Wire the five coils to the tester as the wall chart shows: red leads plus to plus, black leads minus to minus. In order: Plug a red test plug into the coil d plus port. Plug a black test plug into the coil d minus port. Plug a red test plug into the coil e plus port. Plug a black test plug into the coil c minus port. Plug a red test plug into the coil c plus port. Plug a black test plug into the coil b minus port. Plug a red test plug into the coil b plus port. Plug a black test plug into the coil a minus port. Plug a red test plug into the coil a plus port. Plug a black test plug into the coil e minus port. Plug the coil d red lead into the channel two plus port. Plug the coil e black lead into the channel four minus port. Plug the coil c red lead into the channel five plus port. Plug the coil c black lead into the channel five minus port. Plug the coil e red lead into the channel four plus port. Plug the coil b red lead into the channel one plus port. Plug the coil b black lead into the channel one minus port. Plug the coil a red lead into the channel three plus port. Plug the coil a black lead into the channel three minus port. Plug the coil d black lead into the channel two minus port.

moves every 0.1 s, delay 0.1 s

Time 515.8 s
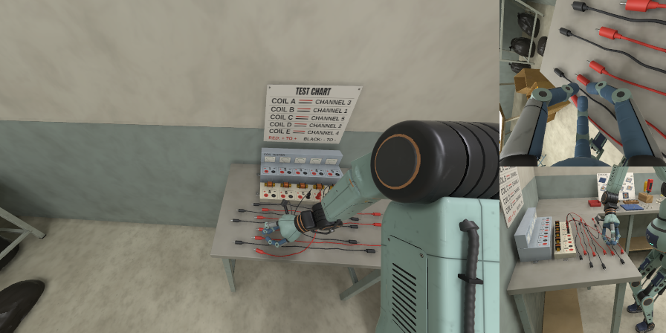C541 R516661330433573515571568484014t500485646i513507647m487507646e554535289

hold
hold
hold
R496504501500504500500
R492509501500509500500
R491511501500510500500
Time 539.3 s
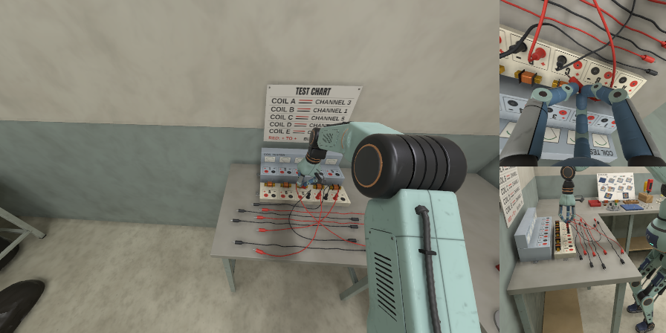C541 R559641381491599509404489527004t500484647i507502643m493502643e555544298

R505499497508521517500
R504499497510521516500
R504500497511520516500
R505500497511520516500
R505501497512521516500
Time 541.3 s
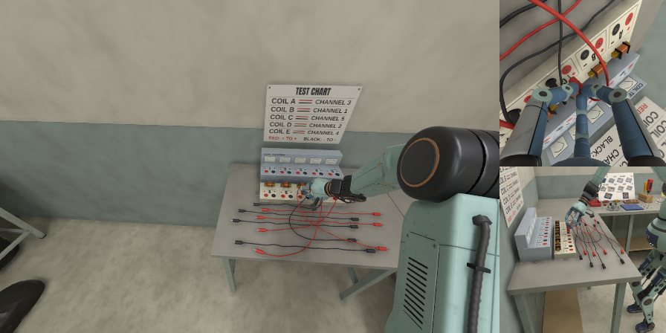C541 R563650379465571561465429561004t500484647i507502643m493502643e567538290

R498507500504500505500
R499509500503500503500
R500509499502500501500
R500508499
R500506500
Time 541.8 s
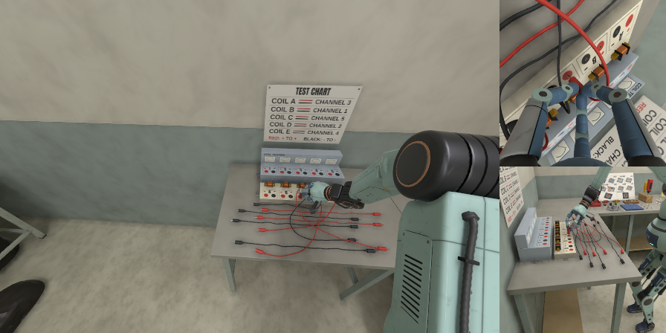C541 R562653379462566564468425558004t500484647i507502643m493502643e568541292

R500505500
hold
hold
hold
R500506499
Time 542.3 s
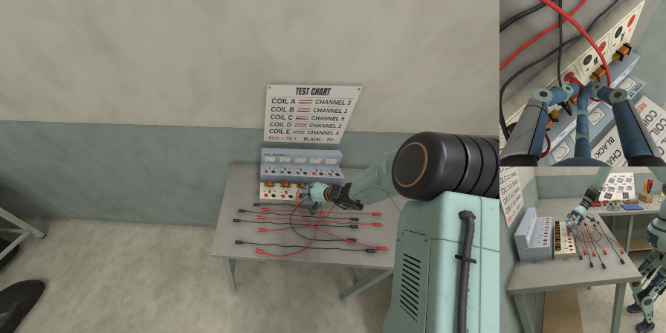C541 R562654379462566565468425558004t500485647i507503643m493503643e569542293

R500509499
R500510499
R501511498i489495493
R501513498
R500513499
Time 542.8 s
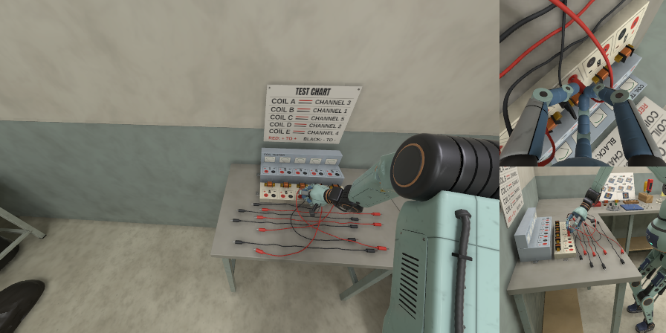C541 R563657379462565565468424557007t500485647i508506643m493507643e570543294

R499511500
R499511500
R499511501
hold
hold
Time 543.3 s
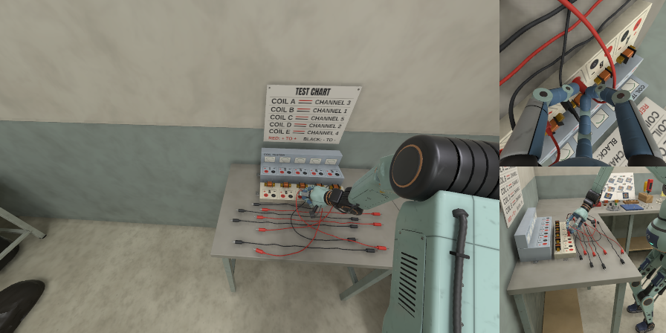C541 R563658379461565566468424557009t500485647i508509644m493509643e570544295

hold
R498506503i506499504m493500504
R497502504i507499504m492500504
R497499504i508499504m490500504
R497495503i506499503m493499503
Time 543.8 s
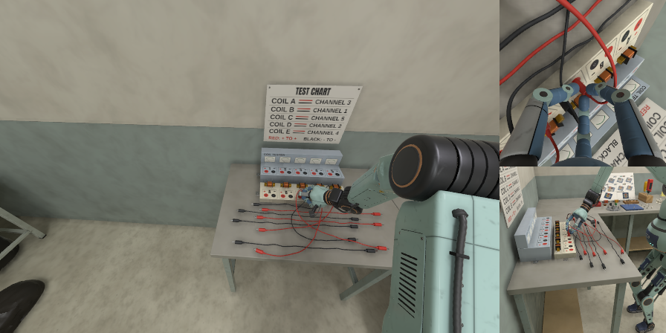C541 R563658379462566565468425558014t500485647i513508647m488509647e570544295

R499496501i503500501m498499501
R500497501i501500500m502499499
Ri499500499
Ri498501499
Rt500501499
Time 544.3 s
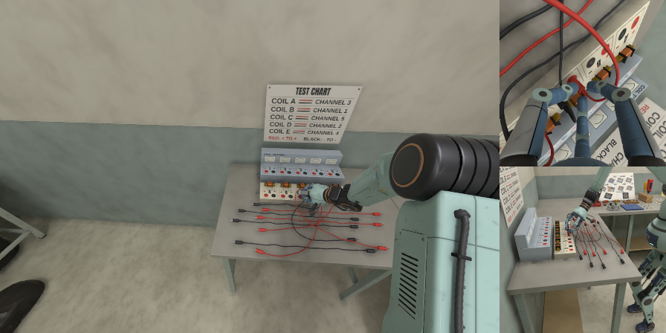C541 R562656379462566564468425558017t500484647i515507647m486508647e569543294

Ri498501499m501500500
R500499499
R502492496t500502499
R505484492
R507477488t500501500
R508470487t500500501
R506462487498501501500
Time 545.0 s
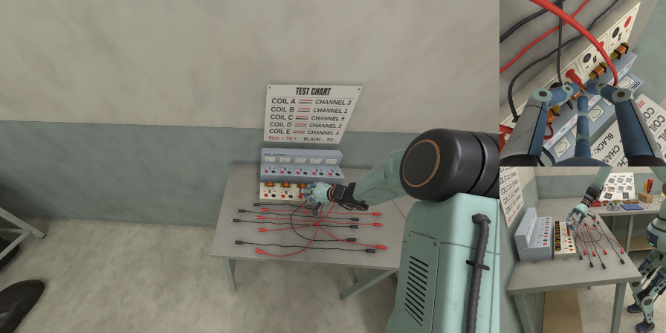C541 R564652377462566565468425558014t500485646i513508646m487507647e569538289

R502457489496504501500t500499500
R491469491489512501500
R480485494483520502500
R477495497482521502500
R480498499484519502500
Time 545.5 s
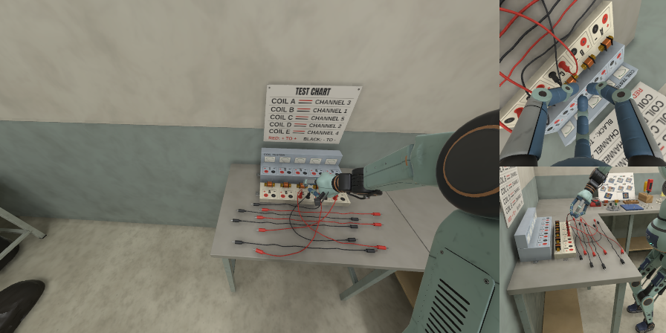C541 R563634371469573561478432570015t500484647i513508646m487508647e561525275

R482500500486518502500
R482500500486518502500
R481500499485518502500
R481501498485518502500
R478502498482521503500
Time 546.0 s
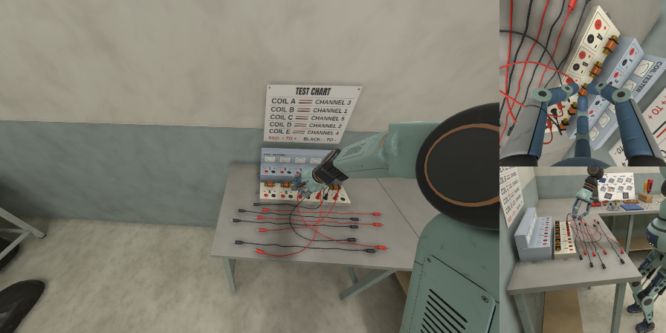C541 R552634369485589544511458590015t500484646i513508646m487508647e554524275

R475502498479524503500
R474502498478526503500
R473503498477527503500
R472505498478528506500
R472507498480527508500
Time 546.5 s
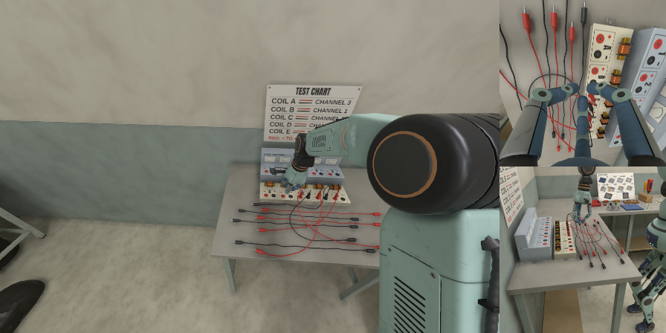C541 R540635367493598516548489587015t500484646i513508646m487508647e547531284

R471509496483527512500
R470512496486528516500
R470514495489528519500
R471516495492528520500
R472517495493528520500
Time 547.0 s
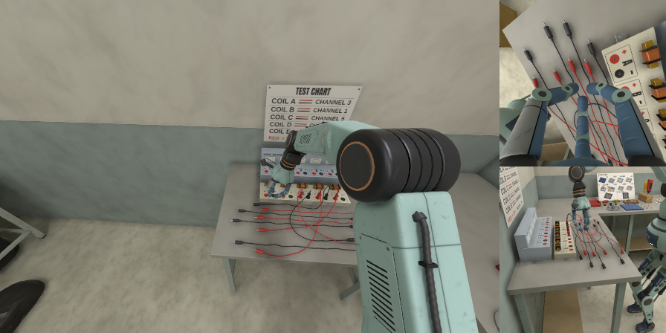C541 R522640365470595491583531546015t500484646i513508646m487508647e546540294

R471518494493528521500
R470520494494526520500
R471523495494525519500
R477528497496518513500
R484531499499509506500
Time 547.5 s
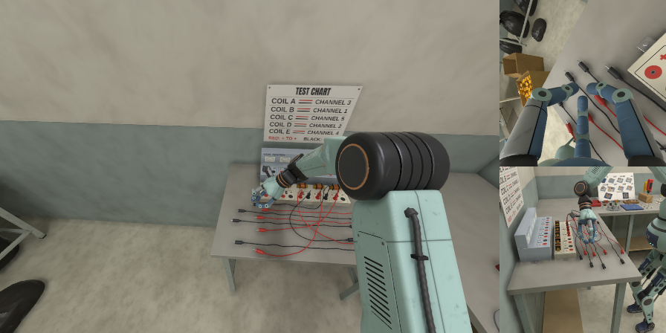C541 R504650362436577503577564499015t500484646i513508646m487508647e547543297

R488529500
R491523500500501501500
R496513501
R499505500
hold
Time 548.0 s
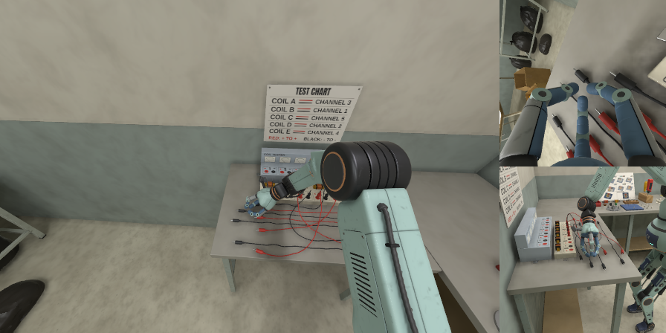C541 R498662362432573507573568492015t500484646i513508646m487508647e545550303

hold
hold
R496505502
R491509503
R489511503500499499500
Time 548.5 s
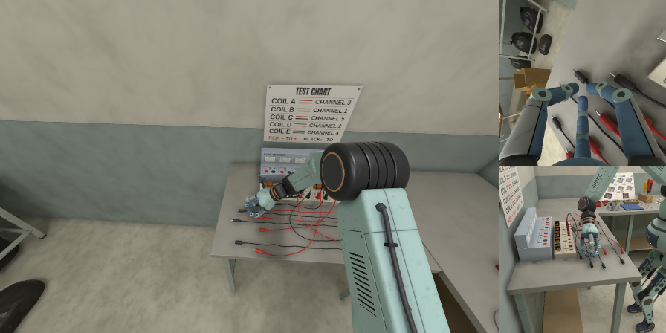C541 R497663363432573508572568492015t500484646i513508646m487508647e545551303

R490510503
R492509502
R494507501
R496504501
hold
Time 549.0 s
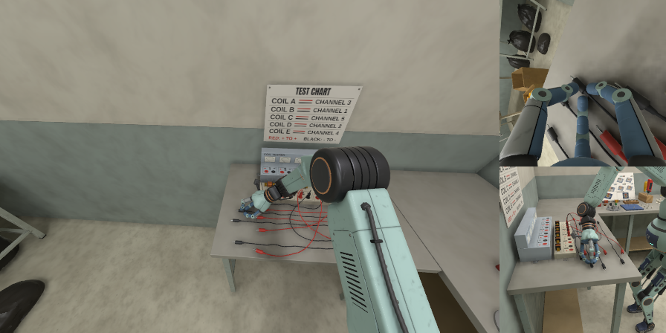C541 R493669364433574507573568492014t500484646i513508646m487507647e542555306

hold
Ri491495498m509496497
Ri484491490m517492490
hold
Ri488495492m512495492
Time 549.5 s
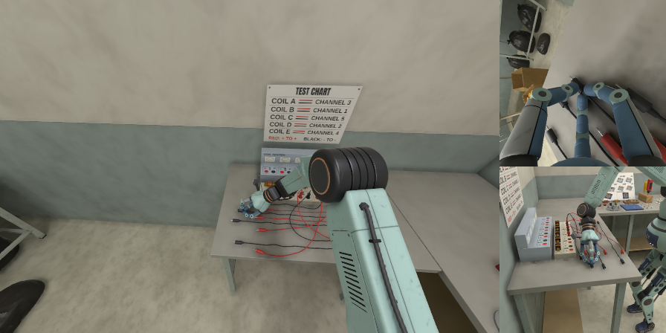C541 R492669364433574507573568492007t500484646i509504645m491504645e542556306

Rt500501500i489498494m512498494
Ri488499494
Rm511499494
Ri489499494
hold
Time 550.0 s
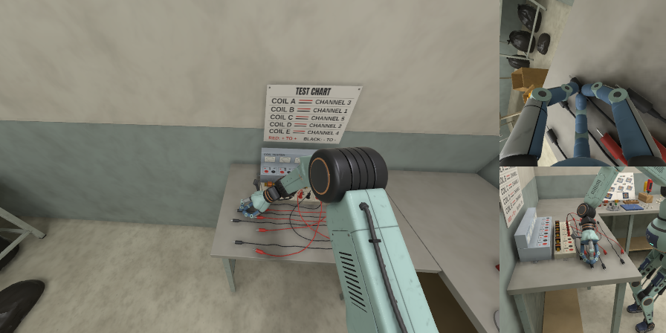C541 R492669364433574507573568492007t500484647i509502644m491502644e542556306

hold
Ri484494489m516494489
Ri484493489
hold
Ri484495490
Rt500502499
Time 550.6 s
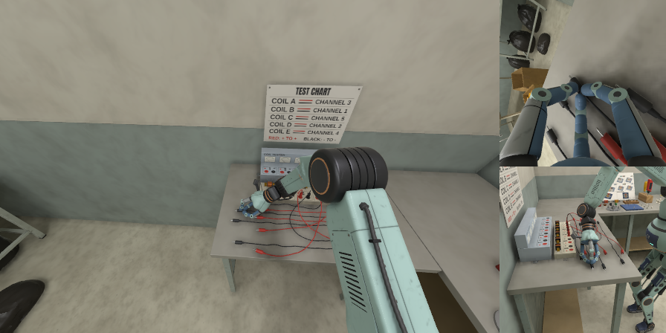C541 R492669364433574507573568492007t500483647i509501643m491501643e542556306

hold
hold
hold
hold
R500491500
R500480500
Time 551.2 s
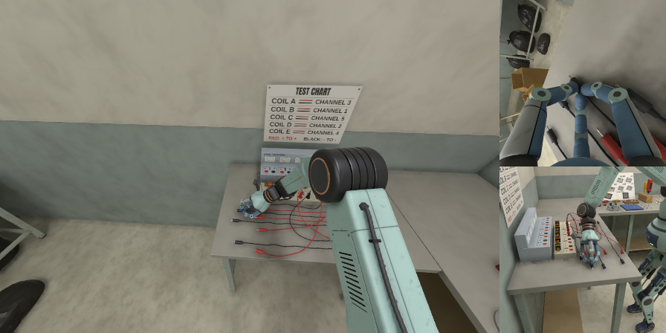C541 R492669364433574507573568492007t500483647i509501643m491501643e542556306

R500468500
R502460500500500499500
R509455502500499493500
R518457503499498485500
R527466505499497477500
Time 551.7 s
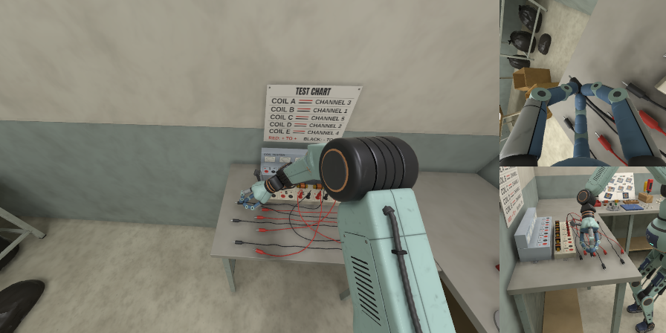C541 R494652365436576507576565493007t500483647i509501643m491501643e542544298

R535476507499496471500
R539482509499495468500
R539485509499495467500
R539487509499496467500
R539488510499496467500
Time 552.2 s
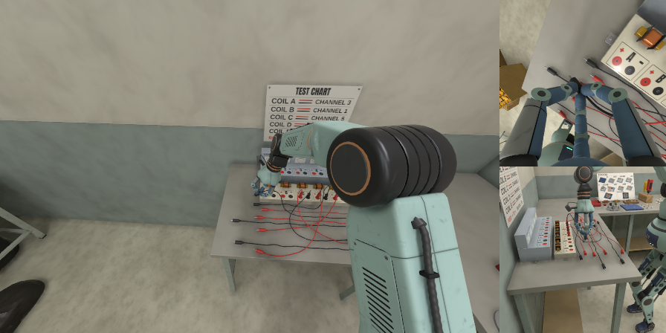C541 R514639367480598502598520498007t500483647i509501643m491501643e540537291

R538492513500496466500
R536497515501496466500
R534502517501496466500
R532505518502496467500
R531511519502496469500
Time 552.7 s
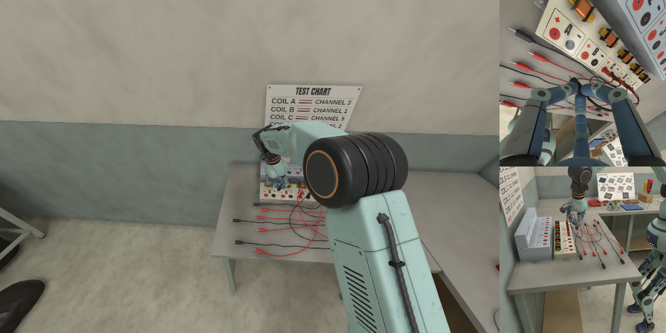C541 R536635374539592502592461504007t500483647i509501643m491501643e533544296

R527517517502496472500
R517525511502497481500
R507530504501498491500
R502529500
R501522500
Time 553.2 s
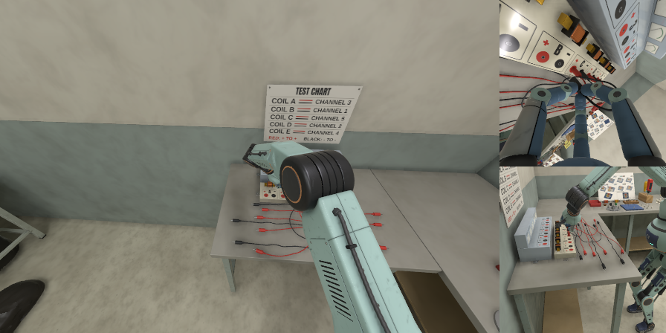C541 R548642381570571507570429507007t500483647i509501643m491501643e527558305

R500512500
hold
hold
hold
hold
R502502500500500503500
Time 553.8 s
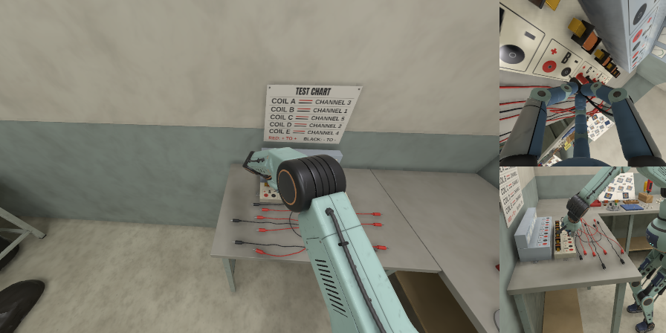C541 R548650381571570507569428507007t500483647i509501643m491501643e526562306

R503504500500500506500
R503506500500500505500
R502508500500500503500
R501508500
R500506500
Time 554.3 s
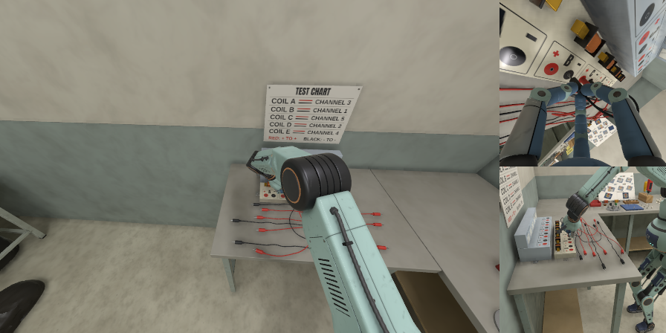C541 R549653381567574508574433507007t500483647i509501643m491501643e528560306

R500504500
R500503500
hold
hold
R499505500
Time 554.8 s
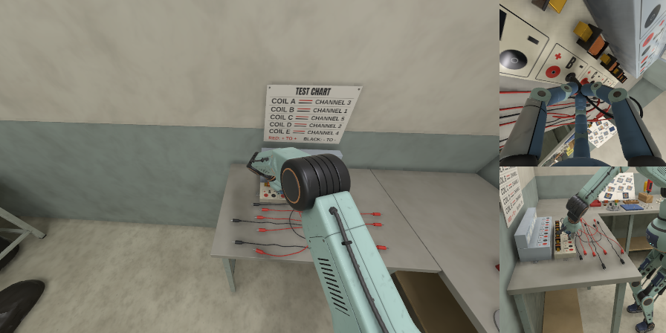C541 R549654381567574508574433507007t500483647i509501643m491501643e528561307

R499508500
R499509500
R498510500
R498512500i484494490
R498513499m516492489
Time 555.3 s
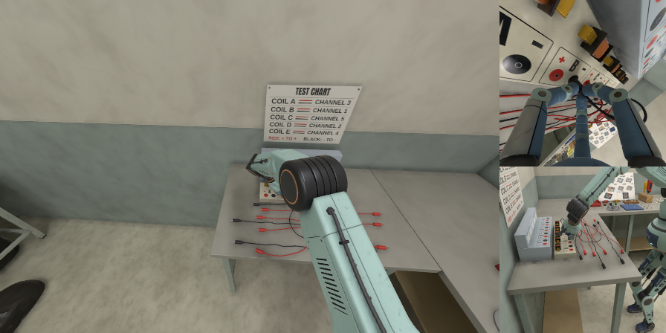C541 R548656382567574508574433507007t500485646i509504644m491504644e528563308

R499512499m516492489
R499510500
hold
hold
hold
R501505500i506502503m495502503
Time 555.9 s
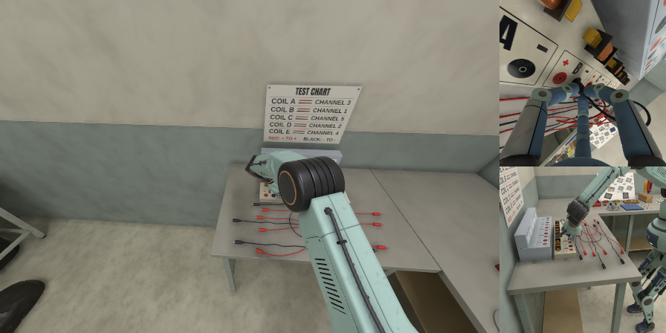C541 R548658382567574508573432507008t500485646i508506644m491506644e527564308

R503501500i507502504m494502504
R504498500i508503504m493502504
R503495500
R501495500i501500500m499500500
Ri498499499m502500499
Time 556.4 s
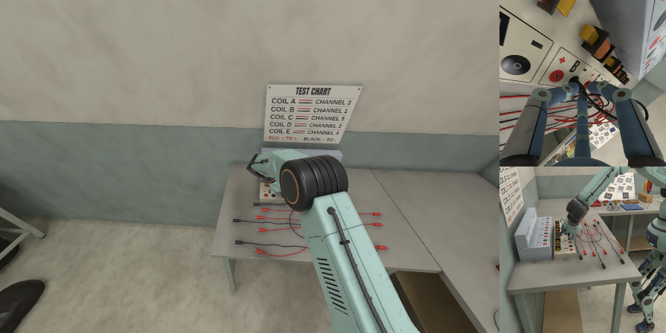C541 R549656381566574508574433507018t500485646i516509648m484508648e528562307

R500499501
hold
hold
hold
R496492499t500500501
R492483499
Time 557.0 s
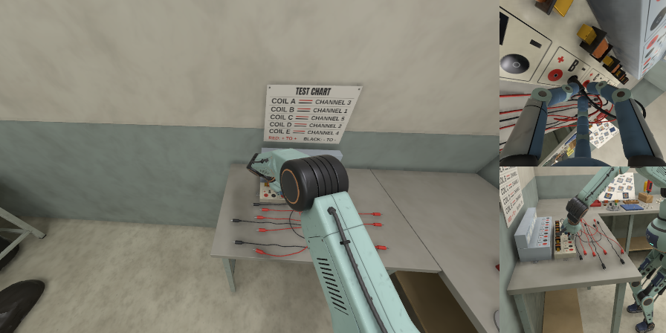C541 R549656381566574508574433507016t500485646i514508647m486508647e528562307

R489476498
R487471498
R487463498
R487459497500501503500
R488467492499502514500t500500499
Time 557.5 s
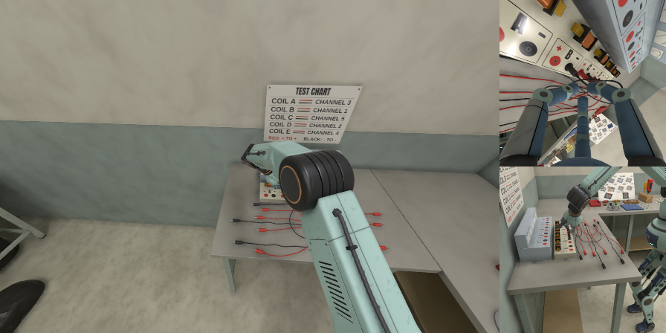C541 R543642380566574508574433507016t500484647i514508647m486508647e527555303

R490480485498504526500
R492492482498505532500
R492499482498505534500
R492503482498505535500
R492506481498505535500
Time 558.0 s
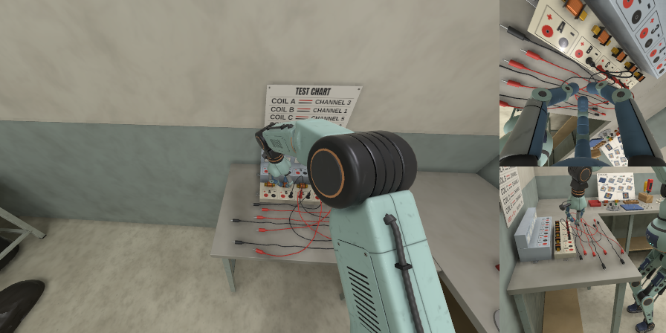C541 R536633373528596503596471503015t500484646i514508647m486508647e536540293

R492510480499505535500
R492515480499505535500
R492522479500505535500
R491527478501505535500
R490533479501505532500
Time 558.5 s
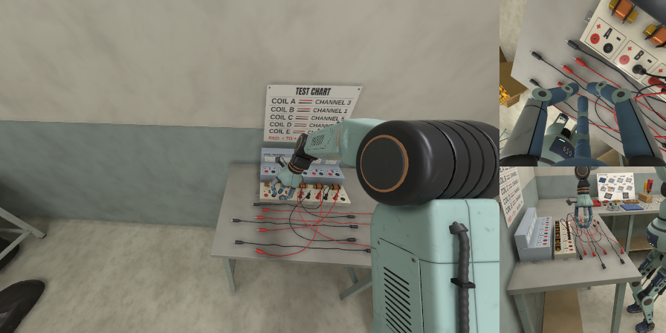C541 R529640362466594502594534496015t500484646i514508647m486508647e550534288

R490536483501505527500
R489537489501503518500
R489535495501501508500
R491529498
R493521499
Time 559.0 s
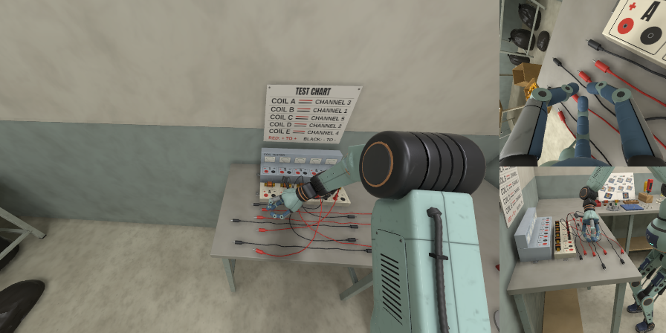C541 R522657355433574508573568492015t500484646i514508647m486508647e557543297

R496512499
hold
hold
hold
hold
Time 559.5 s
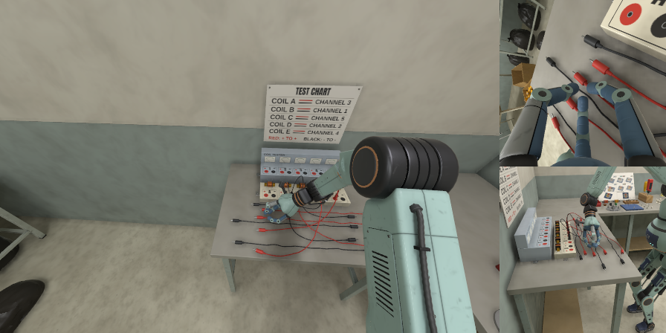C541 R520662355433573508573568492015t500484646i514508647m486508647e556546300

R496505501500504500500
R491509501499507501500
R490511501499507501500
R491510501500505500500
R493509500
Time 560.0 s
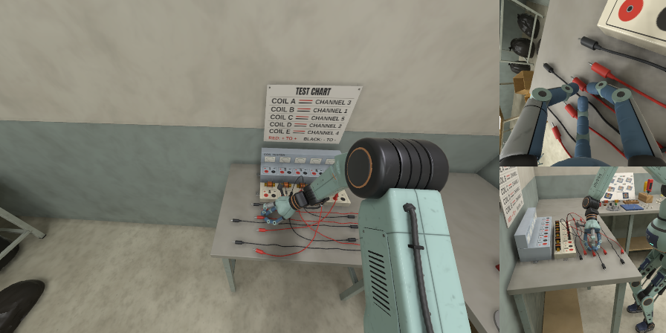C541 R516666356433573513571569485015t500484646i514508647m486508647e555548301

R494508500500501500500
R497505500500501500500
hold
hold
hold
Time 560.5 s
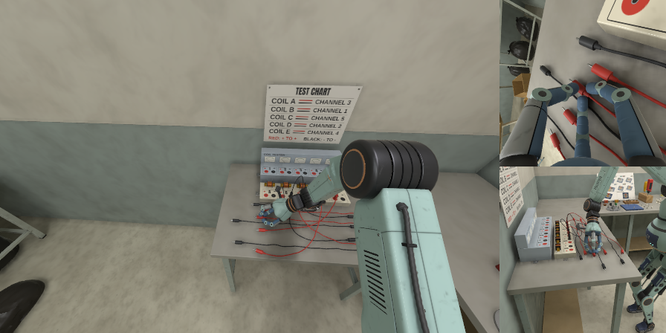C541 R514669356433573514571568484014t500484646i514507647m487507646e553549302

Ri490496498m509495498
Ri483492490m516491490
Ri485492490
Ri489495492m511496492
Ri489499494m511499494
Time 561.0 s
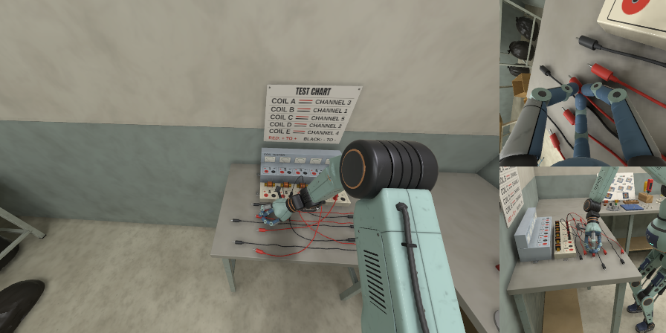C541 R514669356433573514571568484006t500484647i509501644m491501644e554549302

Rt500501500m511500495
Ri490500495
hold
hold
Ri492500497m508500497
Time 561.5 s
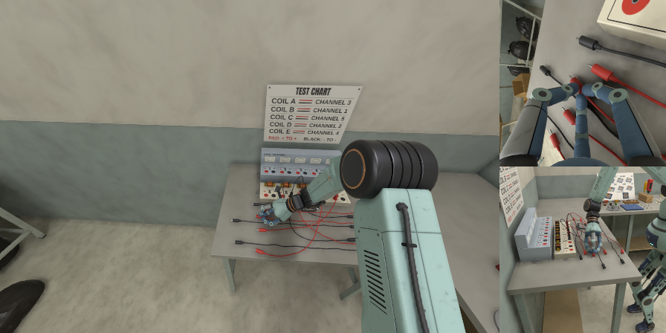C541 R514669356433573514571568484006t500484647i509503644m491502644e554549302

Ri484493489m516493489
hold
hold
Ri484496490m516496490
Ri486498492
hold
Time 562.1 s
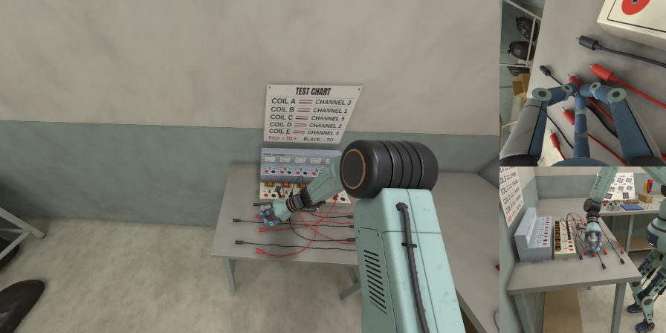C541 R514669356433573514571568484004t500484647i507500642m493499642e554549302

hold
hold
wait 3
R500491500
R500481500
R500469500
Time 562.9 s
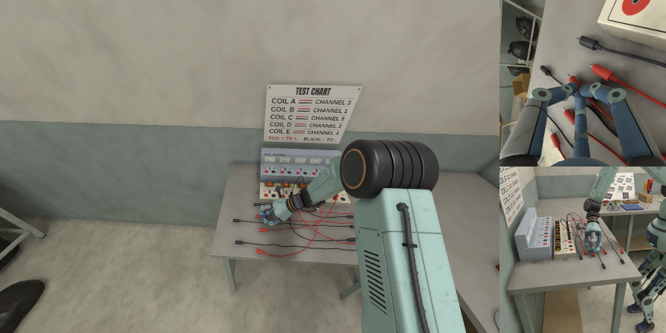C541 R514667355433573514571568484004t500484647i507500642m493500642e553548301

R501460501500500498500
R504455505499498492500
R507455508498496485500
R510466512497495478500
R513477515497494472500
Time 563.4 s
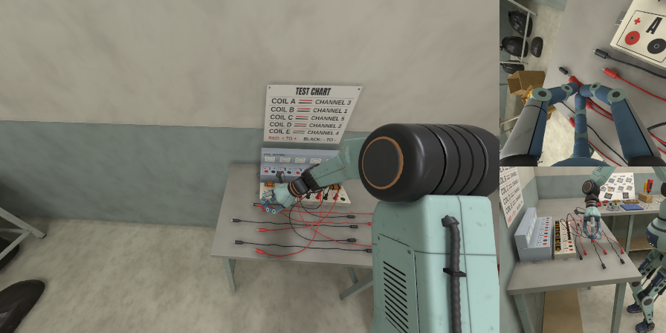C541 R516649357439578512577562485004t500484647i507500642m493500642e551535289

R514483517497494469500
R514484518497494468500
R515486518497494468500
R515489518498494468500
R514493519498494468500
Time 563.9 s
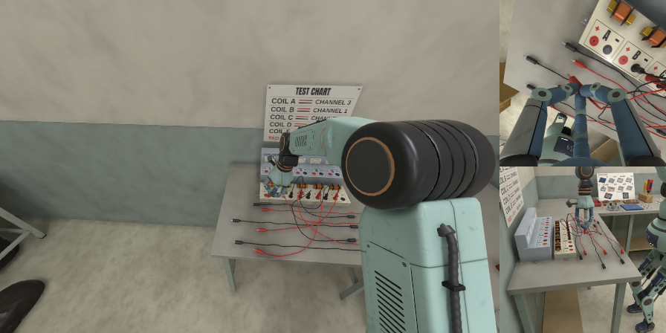C541 R526637365492600502599508493004t500484647i507500642m493500642e542534288

R513497521499493467500
R513501523501493467500
R512505523502493467500
R512512521501494469500
R510518519501495473500
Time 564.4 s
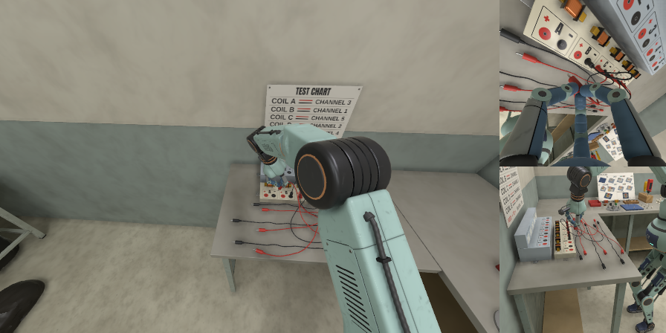C541 R535635375543590503590457503004t500484647i507500642m493500642e530547298

R507526512501496482500
R502531505501497491500
R501528500
R500522500
R500512500
